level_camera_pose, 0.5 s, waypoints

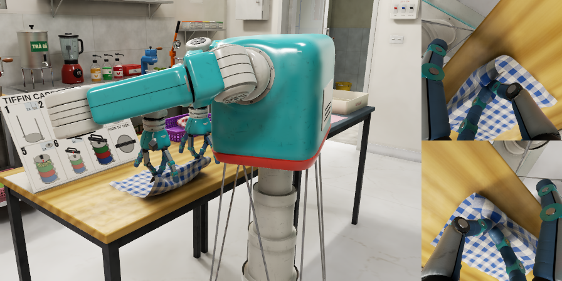R -37 395 1149, 0 100 1, -63 1 -77, 0, tips 0 -9 121, 75 0 122, 0 4 119, -75 0 122. L -150 396 1006, 1 100 1, -64 1 -77, 0, tips 0 3 124, 75 0 122, 0 -9 124, -85 0 118. Base. Camera 469, 0 29 96, 100 0 0
R491599537500600501437501423000t500500500i500500500m500500500r500500500 L463599501501600501436501423000t500500500i500500500m500500500r500500500 B500500500

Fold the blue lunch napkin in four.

R488597540500600501439501421000t500509495m500489493 L461598504501600501438502421000t500485490m500522486
